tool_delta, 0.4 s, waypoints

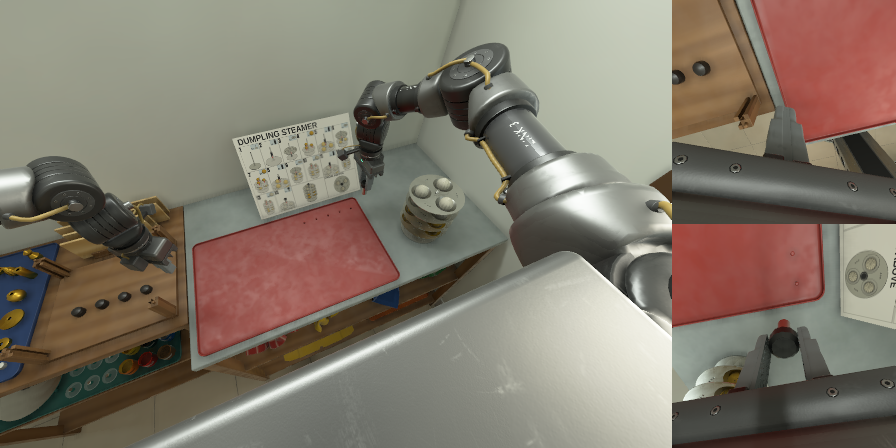R 101 586 591, 0 100 0, -41 0 91, 31. L -423 559 264, 0 100 0, 99 0 -14, 0. Base. Head -22 54. Camera 745, 0 81 58, 100 0 0

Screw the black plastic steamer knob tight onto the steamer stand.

R414419409500500500490 L500501499500500500501 B500500500 E500500
